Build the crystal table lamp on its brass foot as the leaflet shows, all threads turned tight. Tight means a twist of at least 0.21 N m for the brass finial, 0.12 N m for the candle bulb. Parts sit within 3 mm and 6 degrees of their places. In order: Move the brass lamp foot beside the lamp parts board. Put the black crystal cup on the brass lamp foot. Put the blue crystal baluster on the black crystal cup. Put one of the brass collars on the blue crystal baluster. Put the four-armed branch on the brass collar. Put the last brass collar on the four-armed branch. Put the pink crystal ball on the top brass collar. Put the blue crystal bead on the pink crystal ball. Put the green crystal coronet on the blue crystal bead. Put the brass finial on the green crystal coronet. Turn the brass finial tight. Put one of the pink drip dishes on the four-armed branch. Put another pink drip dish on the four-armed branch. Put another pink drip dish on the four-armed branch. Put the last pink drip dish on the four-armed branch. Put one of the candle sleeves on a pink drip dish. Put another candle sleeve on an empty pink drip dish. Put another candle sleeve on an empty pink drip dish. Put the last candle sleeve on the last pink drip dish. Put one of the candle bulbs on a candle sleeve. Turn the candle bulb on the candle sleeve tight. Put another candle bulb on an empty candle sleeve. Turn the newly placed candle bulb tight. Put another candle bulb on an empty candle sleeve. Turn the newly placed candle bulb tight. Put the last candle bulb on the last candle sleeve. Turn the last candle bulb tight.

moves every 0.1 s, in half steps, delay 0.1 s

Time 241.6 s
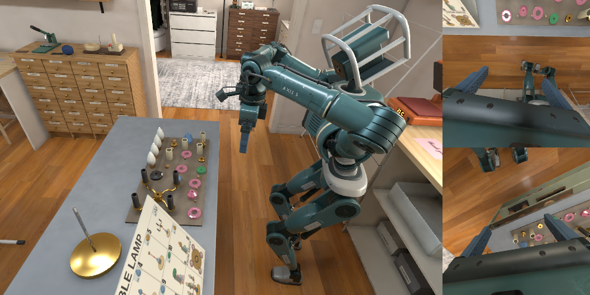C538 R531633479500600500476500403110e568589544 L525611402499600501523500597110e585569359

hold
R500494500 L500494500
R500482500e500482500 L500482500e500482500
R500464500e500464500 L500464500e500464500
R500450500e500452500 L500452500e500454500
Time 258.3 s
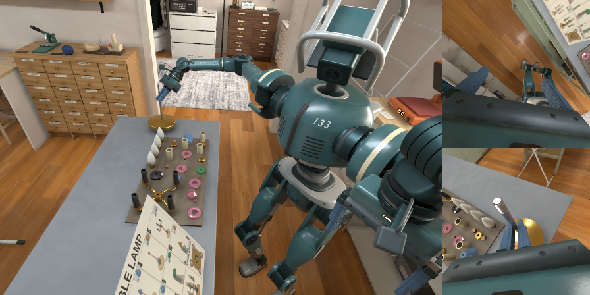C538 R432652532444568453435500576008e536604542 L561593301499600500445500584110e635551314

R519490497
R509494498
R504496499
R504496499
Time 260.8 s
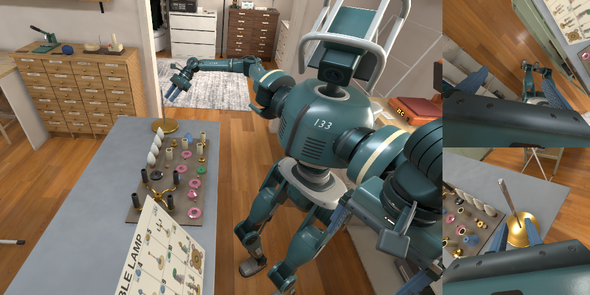C538 R444651540443567452435500576035e546606543 L562593301499600500445499584110e635552314

R530482530
R519488520
R510494509
hold
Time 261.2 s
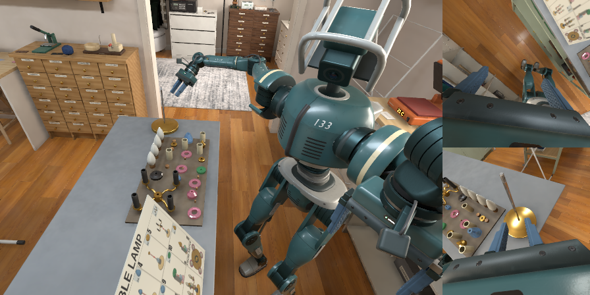C538 R448648545443567452435500576035e549605543 L562593301499600500445499584110e635552314

hold
hold
B499498499
B496494496
B493488492
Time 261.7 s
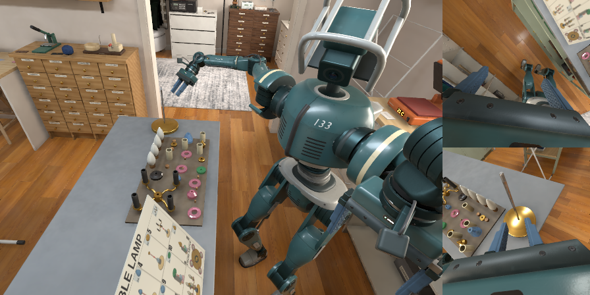C538 R449647547443567452436500577035e549605545 L561593301499600500446499584110e635552315

R500502503 B490481488
B486475485
B483471483
B482468481
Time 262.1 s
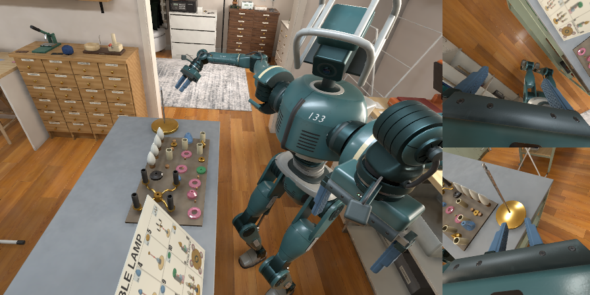C538 R453648564441567455439500579035e554605557 L556593314499600500449499586110e629552324

B481466479
B480464478
B480465478
B481467479
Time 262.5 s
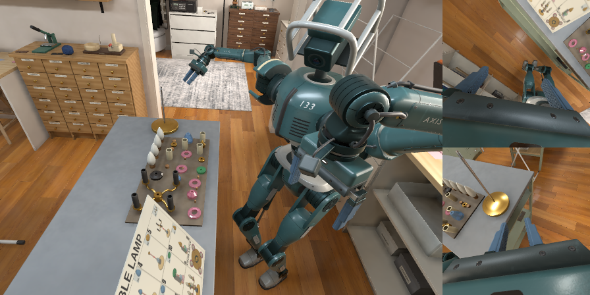C538 R462648589439567458444500583035e561605576 L548593334499600500455500589110e622552339

B483470481
B485474484
B488479487
B492486491
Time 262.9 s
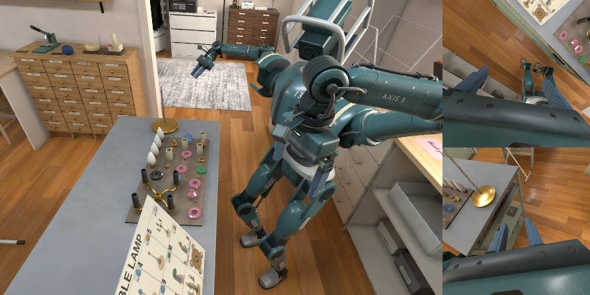C538 R469648609437567461448500585035e568605591 L543593349499600500459500591110e617552351

B496492495
hold
hold
hold
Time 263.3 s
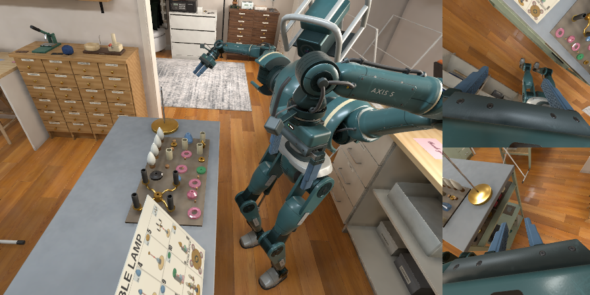C538 R471648612436567462449500586035e569605593 L542593352499600500460500592110e616552353

hold
hold
R499500498
R495500491499498498500
R488500476496496495500
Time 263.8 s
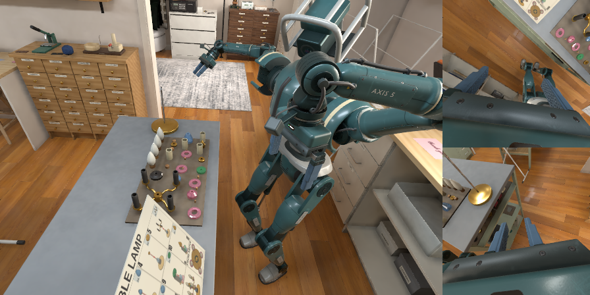C538 R470648611437567462448500586035e569605593 L542593352499600500460499592110e616552353

R480500457495494491500e481500503
R473500436493492485500e476502502
R469500419492492481500e468498503
R468500402492490478500e463496502
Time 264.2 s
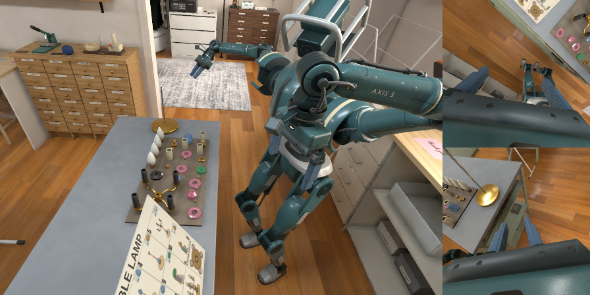C538 R465648599445571455445510583035e564605594 L542593352499600500460499592110e616552353

R468500386494488474500e454494501
R472500375497488471500e450496500
R479502364499490467500e443500498
R487500360503492466500e439496496
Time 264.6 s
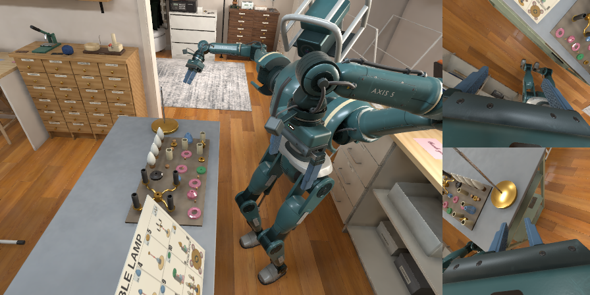C538 R459648573465579449442524578035e553604594 L542593352499600500460500592110e616552353

R496500358507492468500e434492492
R507500359513494469500e433494488
R516500362518498472500e430494485
R524498369521500478500e429494481
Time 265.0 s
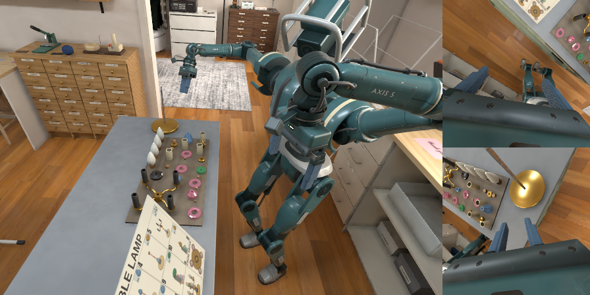C538 R460648543485589456445530578035e539602592 L542593352499600500460500592110e616552353

R530498379523502484500
R535496385525506490500
R538496396525508495500
R540494407521510501500
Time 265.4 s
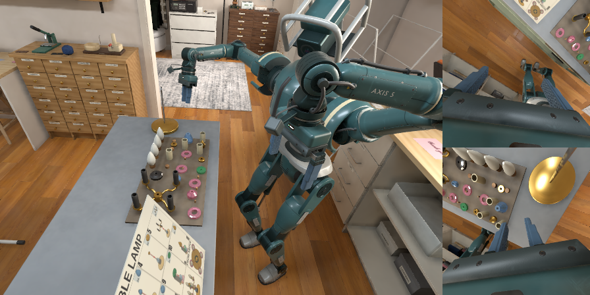C538 R467647519492596473450520584035e525601586 L542593352499600500460500592110e616552353

R541492414518510506500
R540492426515510511500
R536492434511510514500
R535490442506510513500
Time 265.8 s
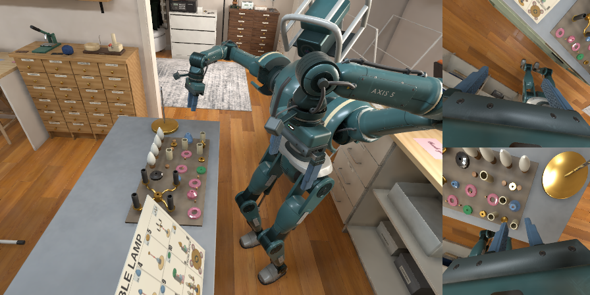C538 R475646502483597485455506589035e513600579 L542593352499600500460500592110e616552353

R533490449503510513500
R528492459500508513500
R524494467500508513500
R521494475499506508500
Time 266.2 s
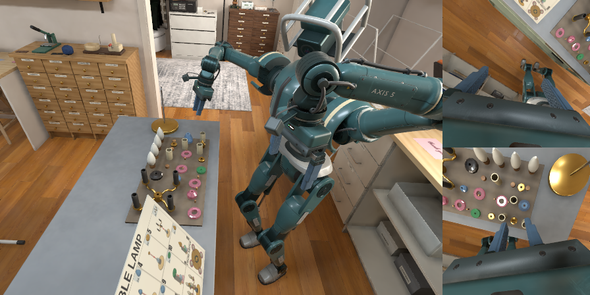C538 R481644493473595488461500592035e506599574 L542593352499600500460500592110e616552353

R514494483498504507500
R508496491
R505498496
R502500499
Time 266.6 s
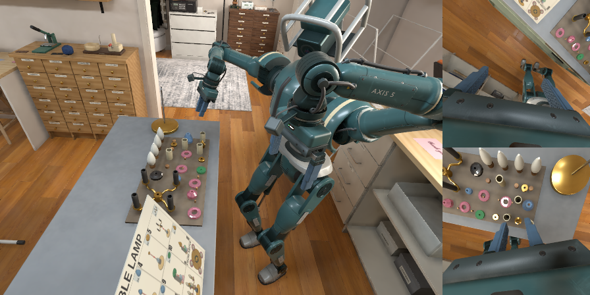C538 R484643490470594488462500593035e504599572 L542593352499600500460499592110e616552353

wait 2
R495504494498500501500
R487506485500500503504
R477512472499502506500
R467518457498502510507
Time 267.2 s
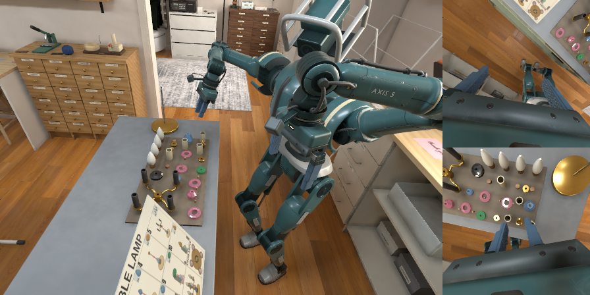C538 R482644488468594487462500593039e501599569 L542593352499600500460499592110e616552353

R454524442495504512500
R445530431493504516504
R438534422491504518500e456514435
R434538417493504519505
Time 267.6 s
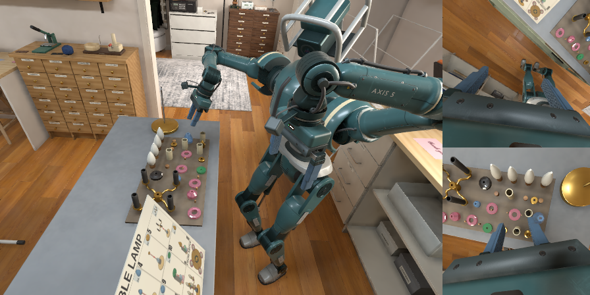C538 R472650476459590485465500594047e493602557 L542593352499600500460500592110e616552353

R431538417493504519500
R434538417491504520503
R434538417492504522500
R435538419494504521504e476524421
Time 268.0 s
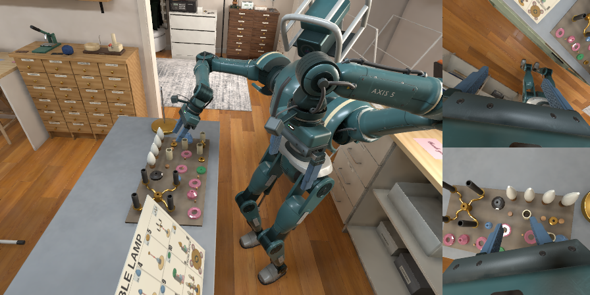C538 R458658458447583482468500595055e485608541 L542593352499600500460500592110e616552353

R436538420493504519500
R440534428493504519500
R450532440494502515500
R462528454496502511500
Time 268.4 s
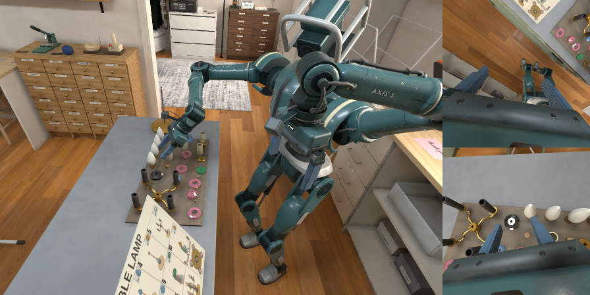C538 R445666442436574481470500596059e483614526 L542593352499600500460500592110e616552353

R474520469498502507500
R486514483498500504500
R494506492
R499502498498500501500
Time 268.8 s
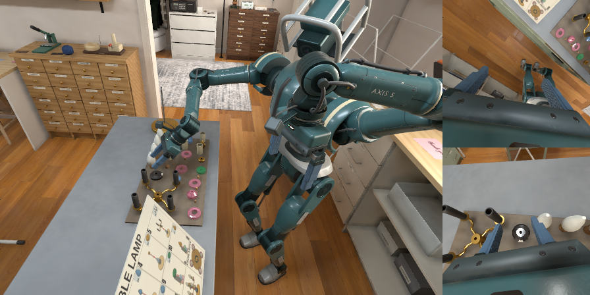C538 R440670437433571480471500596059e483616521 L542593352499600500460500592110e616552353

hold
hold
R498506501
R500514503
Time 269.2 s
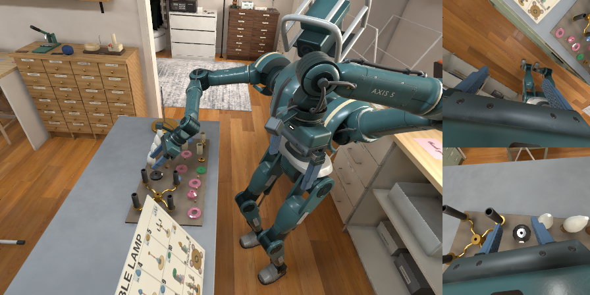C538 R440670437432571480471500596059e483616521 L542593352499600500460499592110e616552353

R500530503
R500542503
R500552503
R500554503e505520491
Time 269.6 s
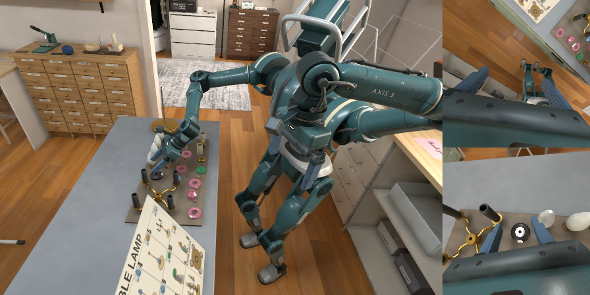C538 R440677437432571480471500596059e483621521 L542593352499600500460499592110e616552353

R500548500
R502536499
R500526500
R500516500
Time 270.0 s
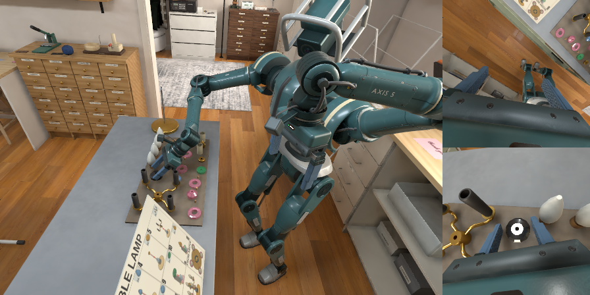C538 R440686437432571480471500596059e484624519 L542593352499600500460499592110e617552353

R500508500
hold
hold
R500500500500502500460
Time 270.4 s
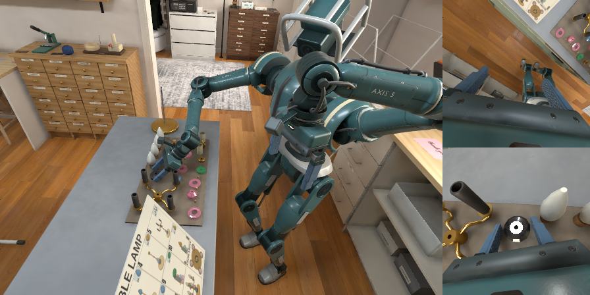C538 R440688437432571480471500596059e485624519 L542593352499600500460499592110e616552353

R500500500500502500460
R500500500500500500460
R500500500500500500490
R500500500500500500490
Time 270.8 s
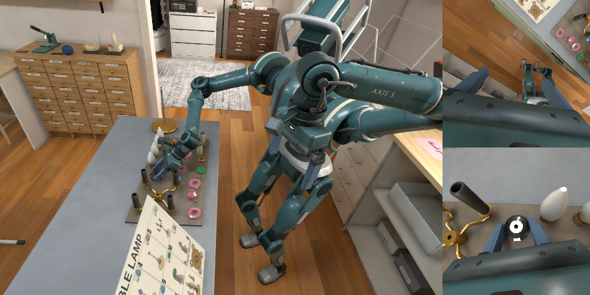C538 R440688437432571480472500596049e485625519 L542593352499600500460499592110e616552353

R500500500500500500490
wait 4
R500492500
R500480500
R500460500
R503444503
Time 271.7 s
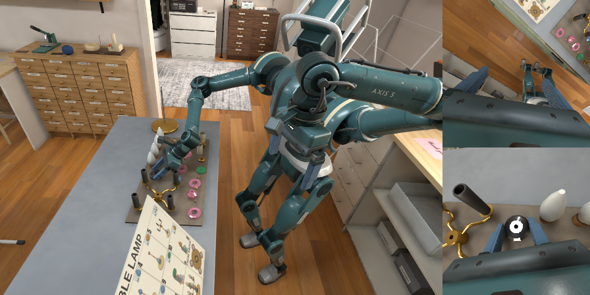C538 R440685437432571480472500596049e484623520 L542593352499600500460499592110e616552353

R510428512500496500500
R520420525500492500500e493454542
R531426550500486500500
R537438573501480502500
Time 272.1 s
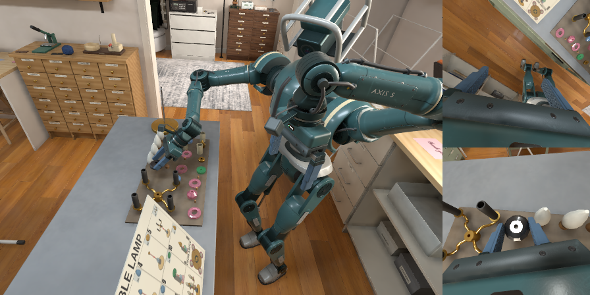C538 R443670441433571477468500595049e483614529 L542593352499600500460499592110e616552353

R532446588500478500500
R523452593500478500500
R510454596502480499500
R501454598502482499500e562464612
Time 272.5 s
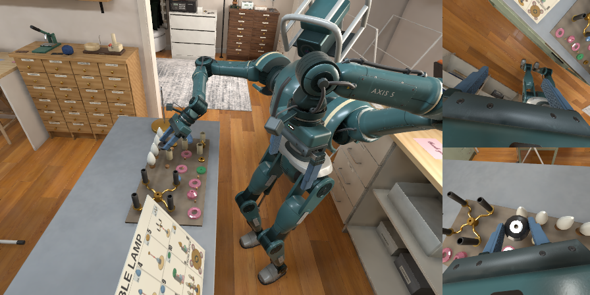C538 R449659459437570467454500589049e491608554 L542593352499600500460499592110e616552353

R491452599500482500500e571466605
R484452597500484500500e575474594
R475454596500484500500e574484579
R471454594500486500500e572490565
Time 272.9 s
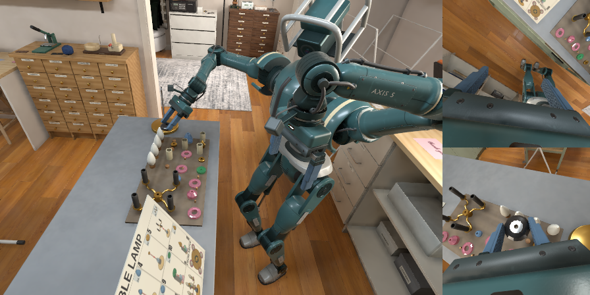C538 R447648480442571460443500582049e507602574 L542593352499600500460499592110e616552353

R469454594500486500500e566494552
R466452593500486500500
R463452590500486500500
R462452589501488502500
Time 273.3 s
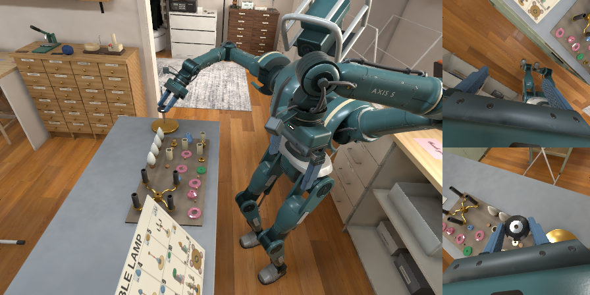C538 R440639500446571454435500576049e519601583 L542593352499600500460499592110e617552353

R462456586501488502500
R463460580500488500500
R465466568500490500500
R472472554
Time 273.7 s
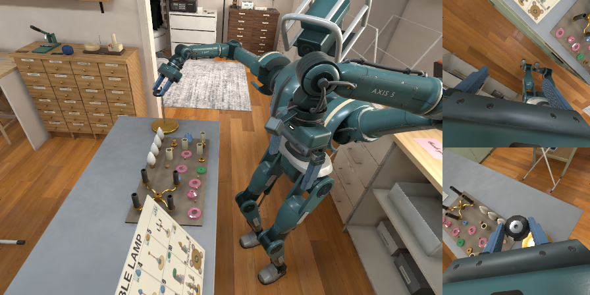C538 R432630517450571450429500571049e522600585 L542593352499600500460499592110e617552353

R483482535501496502500
R489488522
hold
R497498503
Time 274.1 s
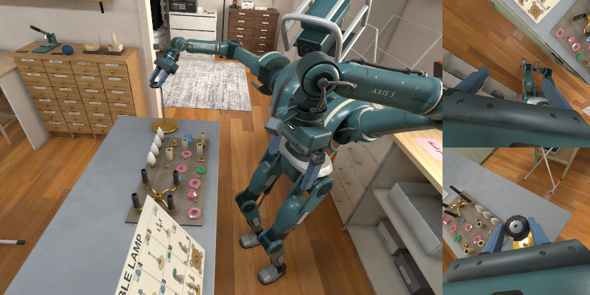C538 R429626524451570449427500569049e522600585 L542593352499600500460499592110e617552353

hold
R500500500
hold
hold
R504502505
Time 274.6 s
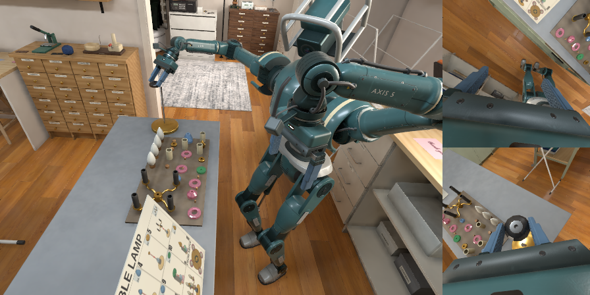C538 R428626524451570449427499569049e522600585 L542593352499600500460499592110e617552353

R509504511
R517506520
R522510526
R520512527
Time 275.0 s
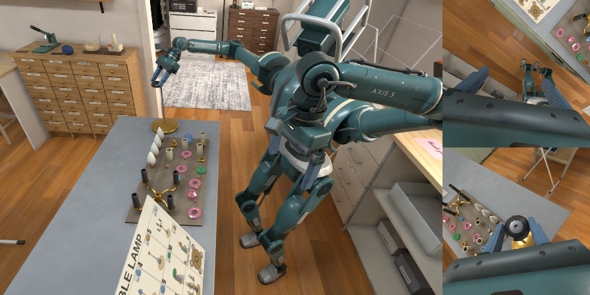C538 R431627528451571449428499569049e526601587 L542593352499600500460499592110e616552353

R518512522
R510514512
R503516503
R500516500
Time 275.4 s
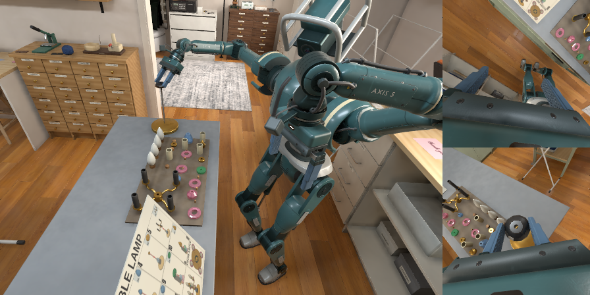C538 R434631531451571449427499569049e529601588 L542593352499600500460499592110e617552353

R500512500
R500506500
hold
hold
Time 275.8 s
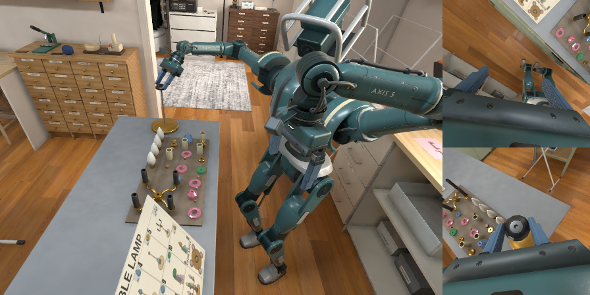C538 R434632531451571449427499569049e529601588 L542593352499600500460499592110e617552353

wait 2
R500508500
R500518500
R500538500
R500552500
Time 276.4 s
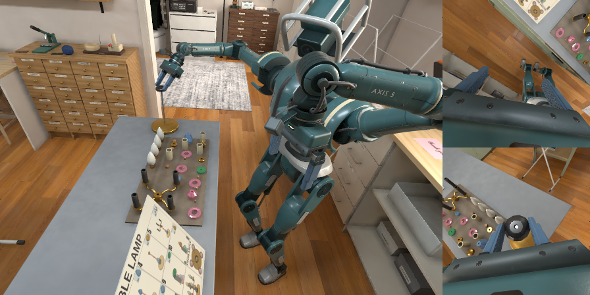C538 R434636531451571449427499569049e530601588 L542593352499600500460499592110e616552353

R500564500
R500568500
R500570500
R499570498
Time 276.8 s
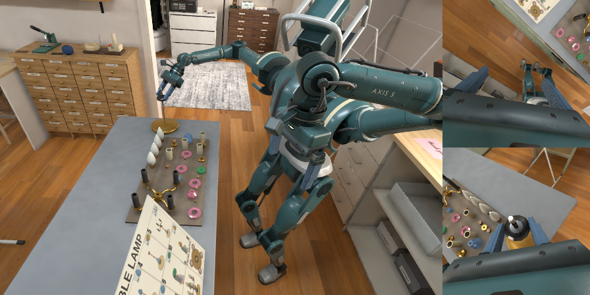C538 R434650531451570449427499569049e529601588 L542593352499600500460499592110e616552353

R499572498
R499570498
R499570498
R499568498499500498500
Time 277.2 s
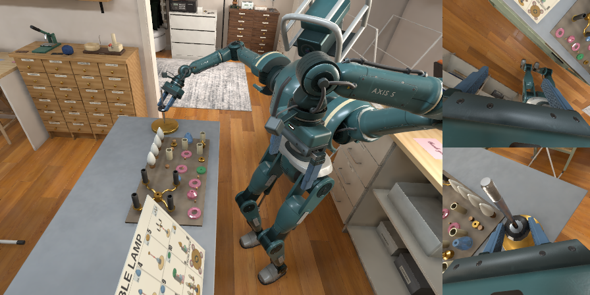C538 R434665531451571449427499569049e526602587 L542593352499600500460499592110e616552353

R499570498
R499566498
R499554498
R499540498
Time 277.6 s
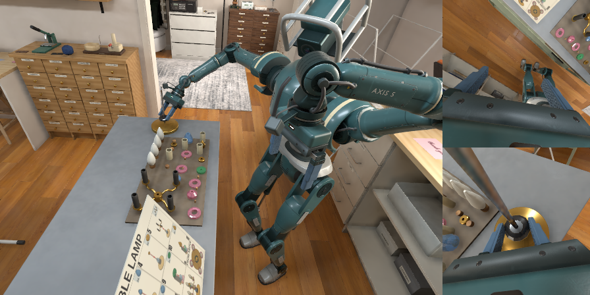C538 R434679531451571448427500569049e522604585 L542593352499600500460499592110e617552353

R499526498
R499520498
hold
hold
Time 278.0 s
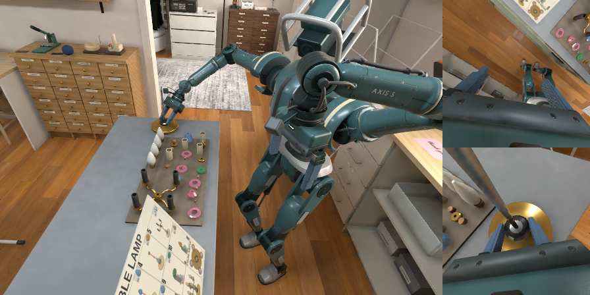C538 R434683531451571449427500569049e520605584 L542593352499600500460499592110e617552353

hold
R499502498500500500514
hold
R499502498
hold
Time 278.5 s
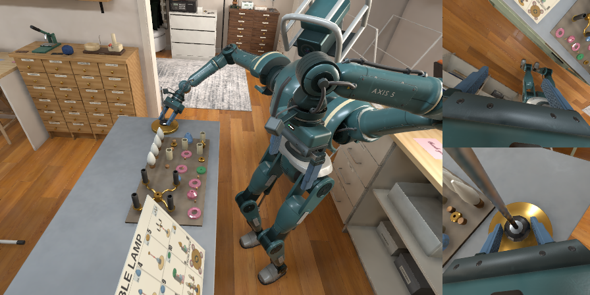C538 R434683531451571449427500569063e520605584 L542593352499600500460499592110e617552353

R501496502
R507492505
R514480514
R523466525
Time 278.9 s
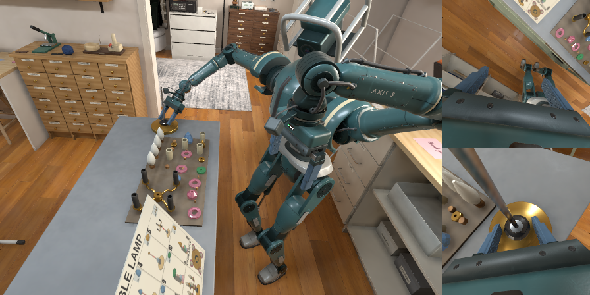C538 R435681532451571449427500569063e522604585 L542593352499600500460499592110e617552353

R536456522500496500500
R553452508500492500500
R560462484500482500500
R559478459500470500500e525496511
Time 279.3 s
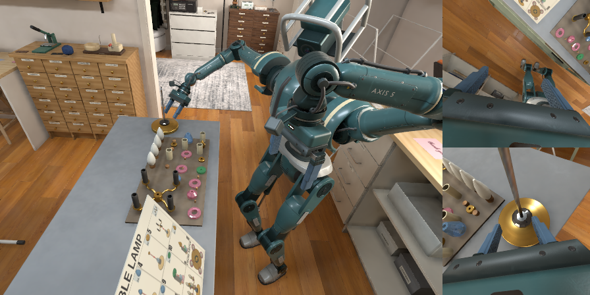C538 R445672534454571446423500564063e532600590 L542593352499600500460499592110e616552353

R559492436500464500500e505504503
R560496425500462500500e496504501
R559494420500460500500e486504496
R558496416499460498500e477506491
